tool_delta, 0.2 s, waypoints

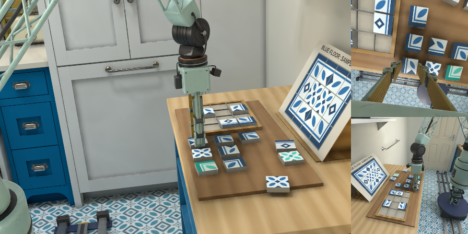R 24 618 1345, 0 100 0, 13 0 -99, 57. Camera 667, -3 38 93, 100 8 0

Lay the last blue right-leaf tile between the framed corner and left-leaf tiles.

R501499479500500501496
